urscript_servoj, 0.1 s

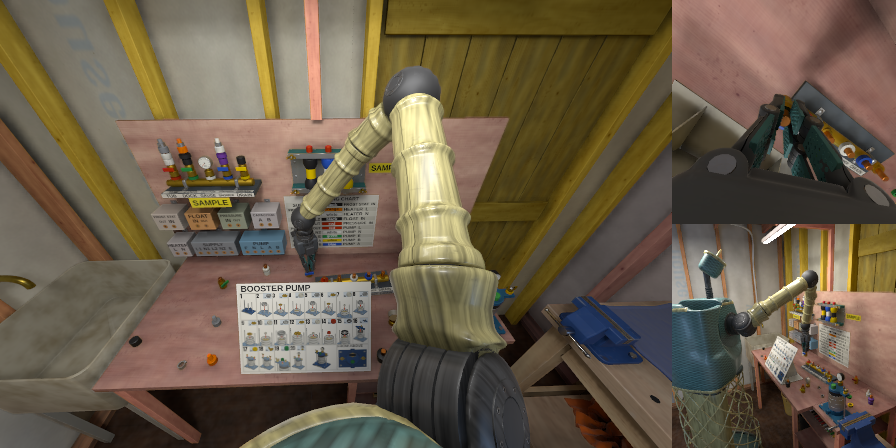R joints 139 44 0 112 -63 -36 48, 621 -487 150, 0 0 -100, -38 -93 0, 11. Torso joints 756. Base. Head -49 35. Camera 108 -68 821, 53 -62 -58, -76 -65 0
servoj([2.4280, 0.7694, -0.0075, 1.9473, -1.1007, -0.6251, 0.8292])
rq_move(230)
set_torso([0.756])
set_base([0.000, 0.000, 0.0000])
set_head([-0.8595, 0.6184])

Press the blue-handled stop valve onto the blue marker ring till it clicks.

servoj([2.5506, 0.8353, -0.1400, 1.9926, -1.1366, -0.6371, 0.7864])
rq_move(254)
set_torso([0.757])
set_base([0.000, 0.000, 0.0003])
set_head([-0.8584, 0.6185])
